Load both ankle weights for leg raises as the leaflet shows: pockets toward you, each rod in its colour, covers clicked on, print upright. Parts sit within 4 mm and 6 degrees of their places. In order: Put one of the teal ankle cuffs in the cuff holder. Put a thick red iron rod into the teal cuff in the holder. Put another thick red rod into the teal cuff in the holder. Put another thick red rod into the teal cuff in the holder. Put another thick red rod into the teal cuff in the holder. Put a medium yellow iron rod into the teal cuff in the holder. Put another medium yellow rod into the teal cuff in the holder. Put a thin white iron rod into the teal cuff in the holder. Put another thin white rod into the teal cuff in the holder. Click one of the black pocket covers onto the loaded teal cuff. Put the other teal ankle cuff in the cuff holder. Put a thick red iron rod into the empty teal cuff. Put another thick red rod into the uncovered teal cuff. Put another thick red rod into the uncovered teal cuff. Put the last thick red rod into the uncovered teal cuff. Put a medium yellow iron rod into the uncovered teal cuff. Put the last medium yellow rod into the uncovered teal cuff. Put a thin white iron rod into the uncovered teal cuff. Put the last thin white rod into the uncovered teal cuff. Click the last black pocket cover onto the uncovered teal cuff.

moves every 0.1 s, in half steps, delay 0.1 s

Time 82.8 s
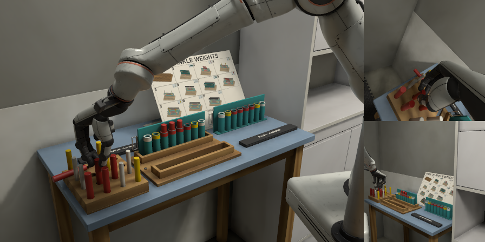C523 R443612456500600500414500551007t521552676i534580678m509580678r487558585l471557577e569506432

R507408505r499501496l500501497
R515402516
R527406528r500502498l500501498
R542424544
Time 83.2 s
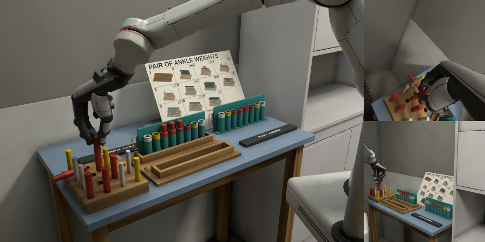C523 R445593459499600500414499550007t521552676i534580678m509580678r486558581l470558574e577501433

R556440558
R566464568r499502498l500501499
R569480572
R569494572502502500500
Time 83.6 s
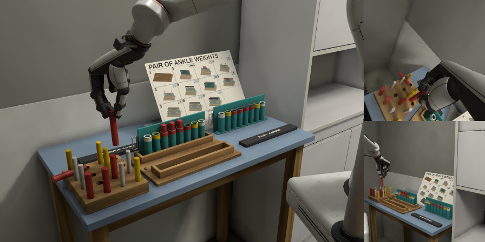C523 R455582470499600500414499550007t521552676i534580678m509579677r486560580l469559573e586497434

R571496573
R573498573
R571496573500500500500
R571498573
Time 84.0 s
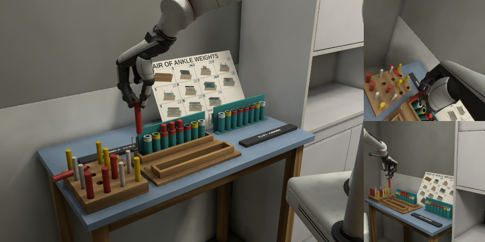C523 R470582486499600501414498551007t521552676i534580678m509579677r485561579l469560572e595494436

R571496573
R571498573502500500500
R571498571
R571500571
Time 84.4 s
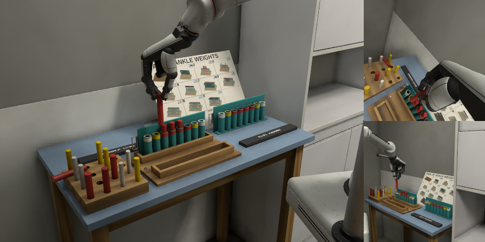C523 R485582503498600501414498551007t521552676i534580678m509579677r485561579l469560572e602492437

R568502570
R566512566
R556520558
R536528537502500500500
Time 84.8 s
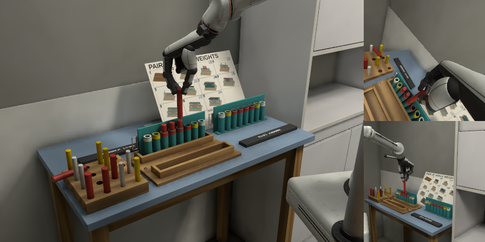C523 R499583518498600501414498551007t521552676i534580678m509579677r485561579l469560572e606492438

R517530515
R506520501
hold
hold
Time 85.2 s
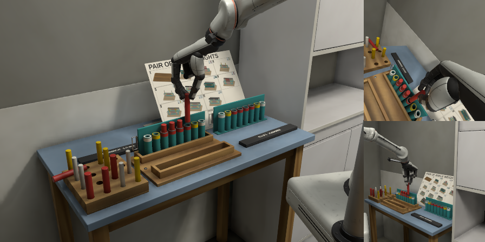C523 R504590524498600501414497550007t521552676i534580678m509579677r485561579l469560572e605492441

hold
hold
R502496498
R501496496
hold
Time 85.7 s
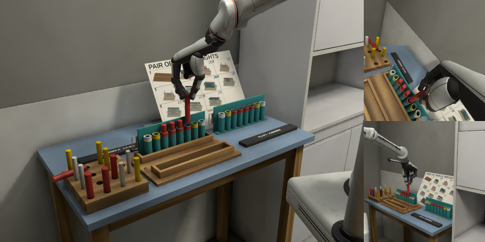C523 R504590523498600502414497551007t521552676i534580678m509579677r485561579l469560572e605492440

hold
hold
R502502500
R500510500
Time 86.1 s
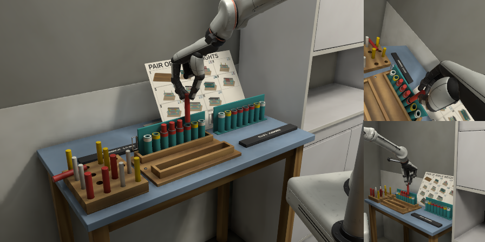C523 R504590523498600502414497551007t521552676i534580678m509579677r485561579l469560572e605492440

R502518500
R502526500
R504538501
R504550501498500502500
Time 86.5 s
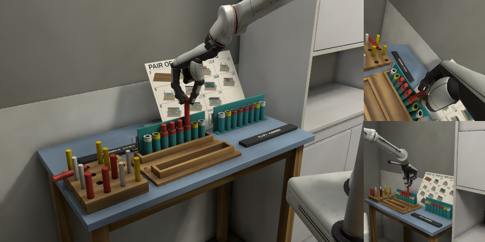C523 R504596523498600501414498551007t521552676i534580678m509579677r485561579l469560572e603493442

R504550499
R504544497
R502524500
hold
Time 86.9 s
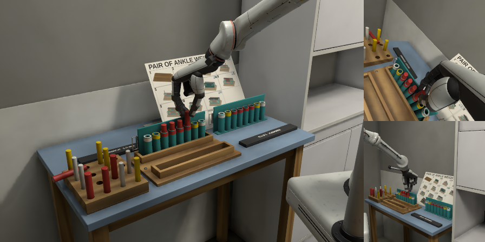C523 R504606524497600501414497550007t521552676i534580678m509579677r485561579l469560572e601494445

hold
Rt500514496m500495498
Rt500510497i499494498m500496499
Rt500503499i500498499m500499499
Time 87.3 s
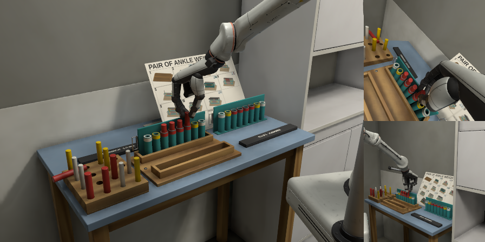C523 R504606524497600501414497551007t521552676i534580678m509580678r485561579l469560572e601494445

R502496498t500499500i500501500m500500499
R502494498t500499500i499501500m500501500
R499492496t500498500i499502500m500502500
R488488490500502500500t500498500i500503500m500503500r500500501l500500501
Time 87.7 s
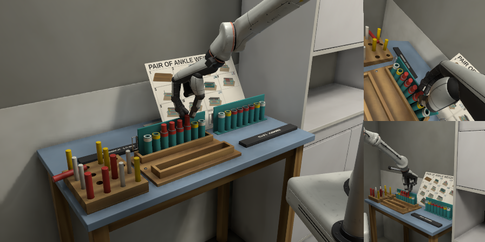C523 R504605524497600501414497551010t521550676i534582678m509581678r485561579l469560572e601494445

R472486480t500496500i500505500m500506500r500499502l500499502
R448488466500502500500r500497509l501497507
R428492455500504500500r500498506l502495507
R418496449500506500500i500501500r501496506l501498507
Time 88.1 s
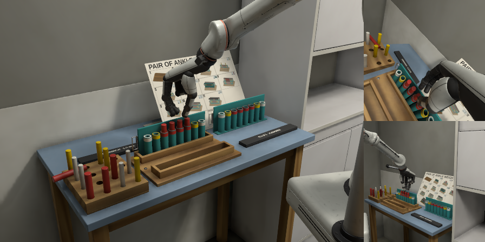C523 R493603517498600500415498553019t521546676i534586678m509587678r486558586l469556578e597495444

R414496447500506500500r501498505l500501504
R412496446500504500500r500498504l501501504
R414498445500504500500r500500503
R414498445500506502500r500501502
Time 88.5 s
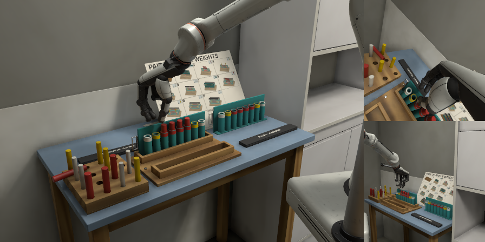C523 R474603505499600500417499556019t521546676i534587678m509587678r486556591l470556583e587498444

R414498445500506502500r500501502l500499501
R416496447500504502500
R416498447500504502500
R412498446500504500500
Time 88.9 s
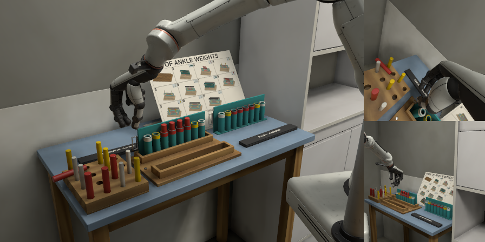C523 R457603495499600500419499559019t521546676i534587678m509587678r486557593l470555584e579502443

R414498447500506500500
R416498449500506502500
R416498447500504502500
R416500447500504502500
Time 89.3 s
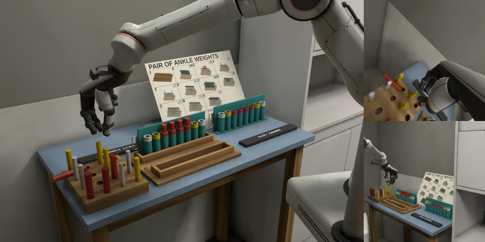C523 R435603481500600500422500563019t521546676i534587678m509587678r486557593l469555584e562513441

R419506451500504502500
R432520459500504502500
R446534466
R471540483
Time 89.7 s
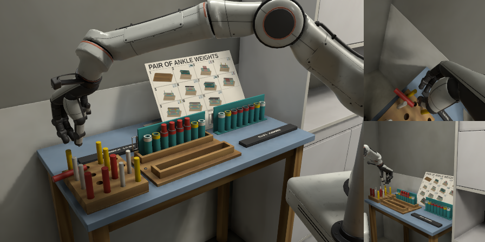C523 R420608472501600500424501565019t521546676i534587678m509587678r486557593l469555584e549526438

R493534495
R504518499
R504504501
hold
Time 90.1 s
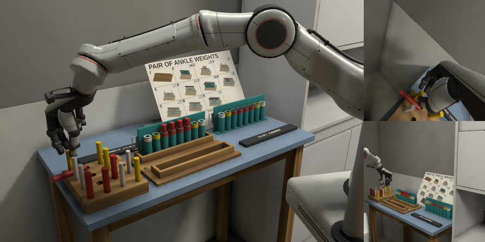C523 R418613471500600500424500565019t521546676i534587678m509587678r486557593l469555584e547528438

hold
hold
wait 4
R504500499500502500500t500504500i500495500m500495500
R504502499
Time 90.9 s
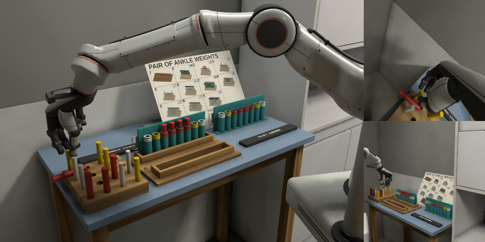C523 R418613471500600500424500565018t521547676i534586678m509586678r486557593l469555584e548528438

R504502497t500504500i500495500m500495500
R504502497t500504500i500495500m500495500
Rt500504500i500495500m500495500
Rt500501500i500494500m500495500
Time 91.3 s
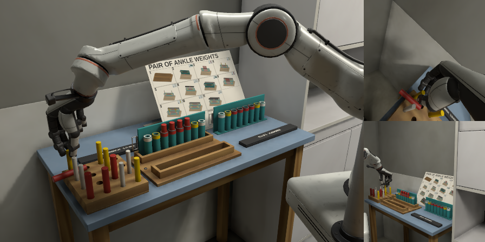C523 R419614471500600500424500565007t521551677i534580679m509580678r486557593l469555584e548528438

Rt501503499i499498499m500499499
R502500500t501507497i499498498m500499498r500501497l501501497
Rt502513496i499497498m500497498r500500496l501501496
Rt501511497i499495498m500496498r500500496
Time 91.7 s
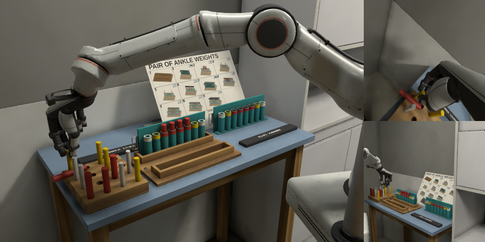C523 R419614471500600500424500565006t521552676i534580678m509579677r486557591l470556583e548528438

Rr500500496l501501496
R502494500t501508498i498494498r500500496
R500476502r500501496l501501497
R501450504r499501496l500501497
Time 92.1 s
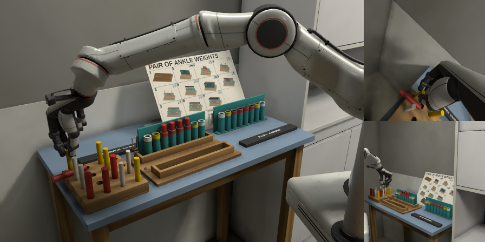C523 R419613471500600500424500565005t521553676i534580678m509579678r487557586l470557578e548528438

R503418504
R509402503r499501496l500501497
R532404511
R560420518r500502497l500501497
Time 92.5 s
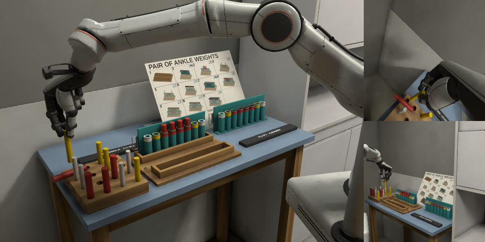C523 R421594473500600500424499565005t521553676i534580678m509579677r486558582l469559574e552522438

R585446526
R600474530500500500500
R608492537r499502499
R602496540500500500500
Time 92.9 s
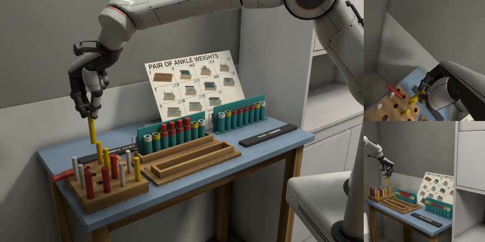C523 R438587479499600501424498565005t521553676i534580678m509579677r486559580l469559573e565509438

R599498546
R596498553
R593498561502500500500
R588498564
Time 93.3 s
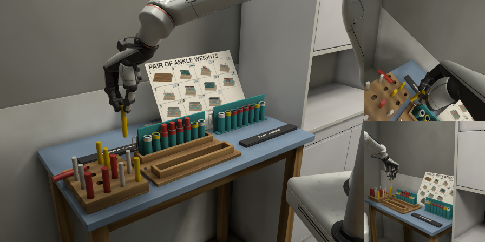C523 R462587492497600501424497565005t521553676i534580678m509579677r485561579l469559572e586497438

R586500565
R577500558
R554508542
R530514523
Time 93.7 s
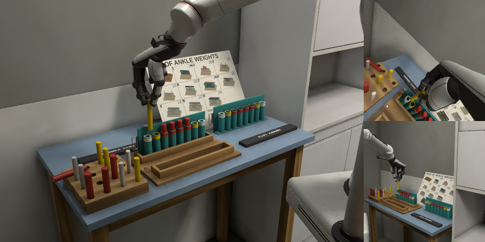C523 R477587503497600501424497565005t521553676i534580678m509579677r485561579l469559572e594495439

R513510508
hold
hold
hold
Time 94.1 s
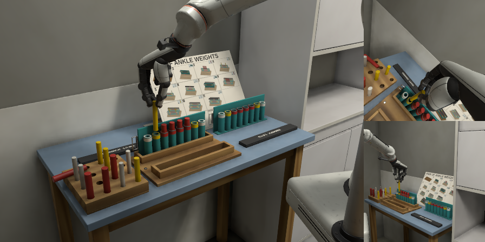C523 R479589505498600502424497565005t521553676i534580678m509579677r485561579l469559572e595494439

R502504500
R504512497
R504518497
R502524500
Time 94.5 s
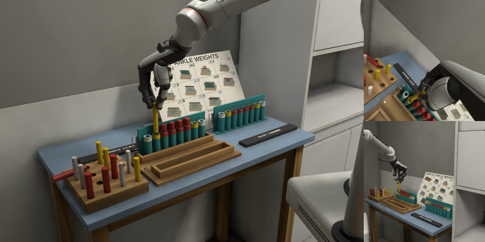C523 R479591505498600502424497565005t521553676i534580678m509579677r485561579l469559572e595494439

R500538502498500498500
R501550504496500499500
R501550504
R502544502498500500500
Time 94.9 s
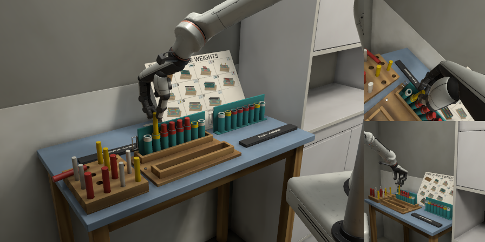C523 R479601506499600500424500565005t521553676i534580678m509579677r485561579l469559572e592496441

R502524500
hold
hold
Rt500506498i499495499m500497499
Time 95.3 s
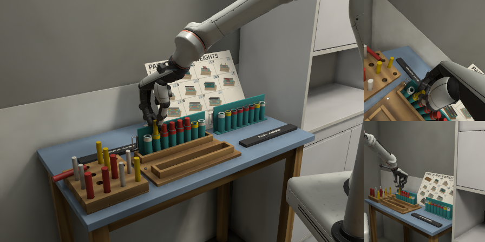C523 R479606506499600499424500565005t521553676i534580678m509579677r485561579l469559572e589497443

Rt500502499i500498499m500499499
R502496498t500499500i500501500m500501500
R500492498t500499500i500502500
R486488490t500498500i500502500m500502500
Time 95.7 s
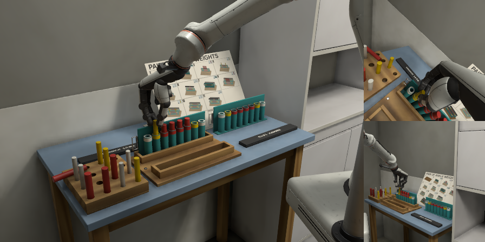C523 R479606506499600499424500565008t521552676i534581678m509580678r485561579l469559572e589497443

R468484481500498500500t500498500i500502500m500503500
R442488469502496500500t500495500i500506500m500506500r500500504l501497504
R420494461502494500500m500506500r500498505l501496505
R409498452500494500500r500497510l501497508
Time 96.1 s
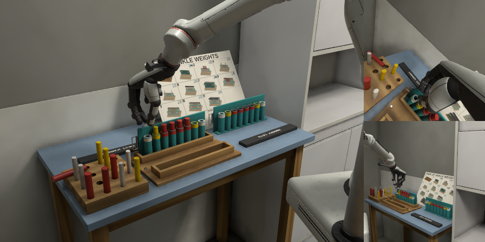C523 R466603500500600500422500563017t521547676i534586678m509586677r485560583l469557576e583500443

R407498451500494500500i500501500r500499506
R409498450500494500500r500500505l501499504
R411504454500494502500r500500503l501500502
R422518460r500500503l501500503
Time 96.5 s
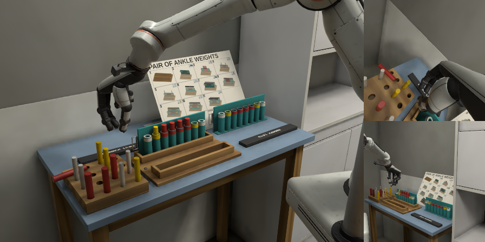C523 R448603490501600500420501560020t521547676i534587678m509587677r486558590l470555582e572505443

R440532467500496502500r500500503
R468538481r500499502
R491538495
R502522502r500499501
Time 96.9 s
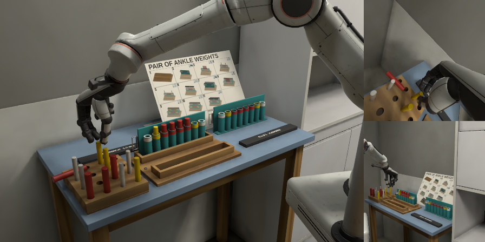C523 R437611484501600500419501558020t521547676i534587678m509587677r486558593l470555584e562513443

R504506501
hold
hold
R502500500t500501501i500496500m500498501
R502502500t500503501i500494500m500496501
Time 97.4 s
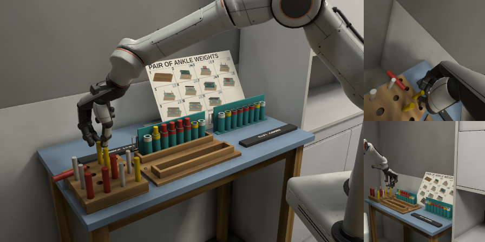C523 R437613484500600500419500558020t521546676i534587678m509587678r486557594l470555584e561514443

R504504499t500504500i500494500m500495500
R504504499t500506500i500494500m500494500
Rt500505500i500494500m500494500
Rt500505500i499493500m500494500
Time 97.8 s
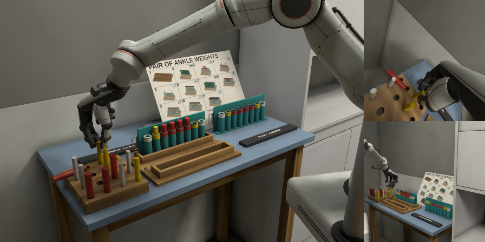C523 R437614484500600500419500558010t521550677i534581679m509582678r486557594l470555584e561514443

Rt500503499i499497499m500499499
Rt501507497i499497498m499498498r500500498l500501499
Rt502512496i499496497m499496497r500500496l501500496
Rt502512496i498494497r500500496l501501496
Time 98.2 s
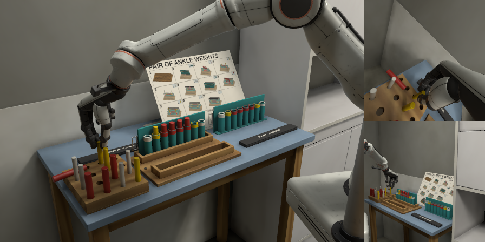C523 R437614484500600500419500558006t521552677i534578678m509580678r486557593l470556583e561514443

Rt501511497i498494498m500495498r500500496l501501496
R502494500r500500496l501501496
R502476500r500501496
R502452500r500501496l500501497
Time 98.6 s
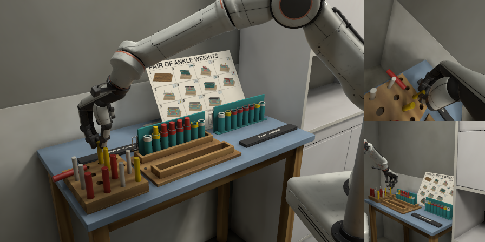C523 R437614484500600500419500558004t521553676i534578678m509580678r486557588l470557579e561514443

R504422501502500502500r500501496l500501497
R511404504
R524398510r500501496l500501497
R540406522
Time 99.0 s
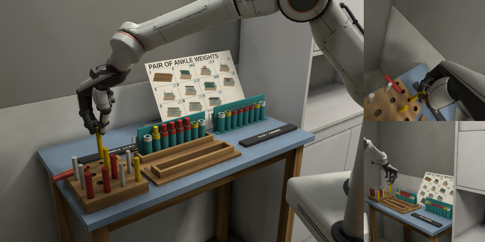C523 R438600485499600501419499558004t521553676i534578678m509580678r486558583l470558575e565510442

R560426533
R576446542r499502499l500501499
R587470548
R592486552
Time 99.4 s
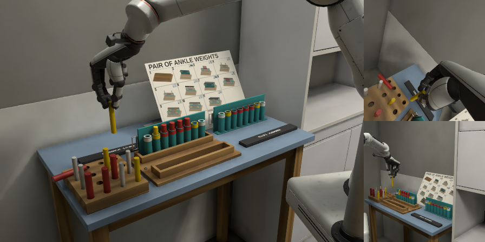C523 R452582493499600501419499558004t521553676i534578678m509580678r486559580l469559572e580500441

R596496553500500500500
R594498553
R594498551
R594498551
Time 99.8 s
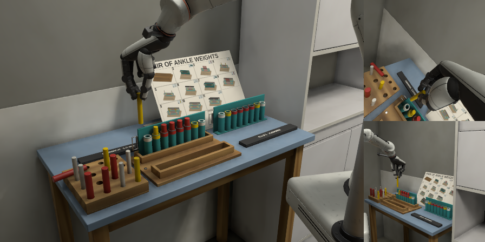C523 R472582505498600501419498558004t521553676i534578678m509580678r486560580l469559572e594495441

R594498551
R592498552
R592500552
R592502552500500500500t500510497r500501499
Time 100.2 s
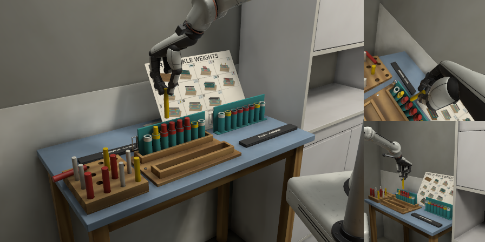C523 R492582517498600501419498558004t521553676i534578678m509580678r486560580l469559572e603492439

R587512548
R578520542
R549528526
R522530511
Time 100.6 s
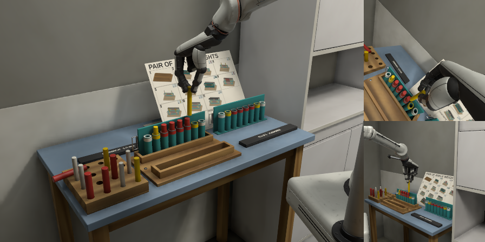C523 R508585526497600501418497558004t521553676i534578678m509580678r486561579l469559572e608492438

R509522503
hold
hold
hold
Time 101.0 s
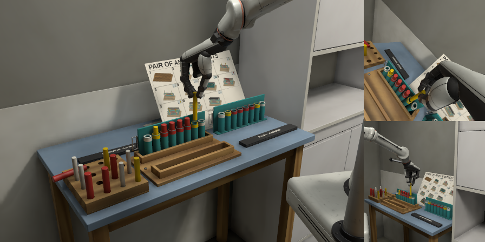C523 R511590528498600501418498558004t521553676i534578678m509580678r486561579l469559572e607492440

R500504498
R500510498
R502518498
R502524500
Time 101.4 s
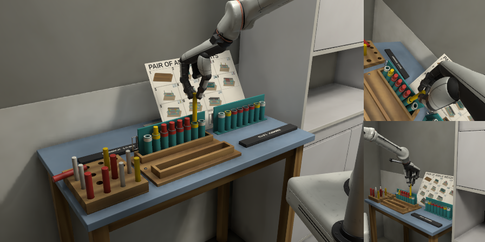C523 R511591528498600501419498558004t521553676i534578678m509580678r486561579l469559572e607492440

R502540500502500500500
R502552498
R502550498
R504542497
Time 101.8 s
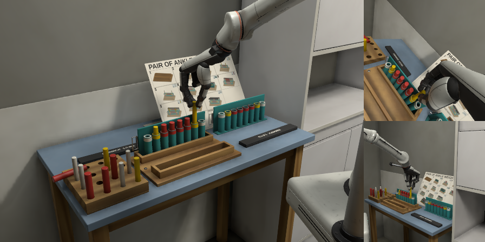C523 R510600528498600501418498558004t521553676i534578678m509580678r486561579l469559572e605493442

R504522499
hold
hold
hold
